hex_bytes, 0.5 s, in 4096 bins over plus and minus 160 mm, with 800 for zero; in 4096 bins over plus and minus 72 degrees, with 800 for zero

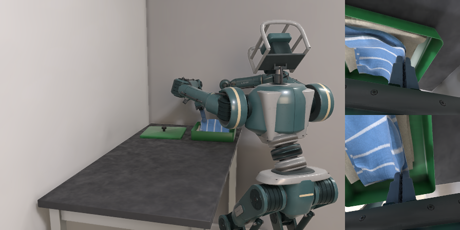R 293 439 1955, -1 100 0, 23 0 97, 3. L 181 439 1984, 24 97 -6, 23 1 97, 3. Base. Camera 1300, 0 20 98, 100 1 0

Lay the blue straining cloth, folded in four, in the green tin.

80293CA1C7FB8057FEC3788093EA088077FD801C43800800800
